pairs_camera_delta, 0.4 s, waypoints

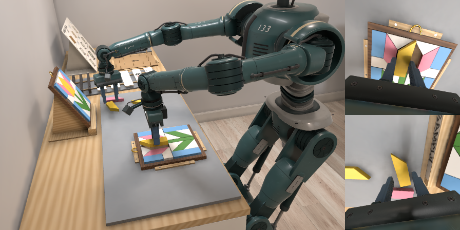R -276 -72 1421, 5 88 46, -89 25 -38, 44. L -58 80 1092, 7 89 46, -22 -44 87, 30. Base. Camera 645, -6 -88 -47

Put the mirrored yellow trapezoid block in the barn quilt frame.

R: position x=+1 y=+15 z=+6 rotation rx=+0.5 ry=+0.5 rz=+0.0 | L: position x=+3 y=+6 z=+3 rotation rx=+0.7 ry=-0.5 rz=-0.1 grip=-30 | base forward=+0 left=+0 turn_left=+0.0
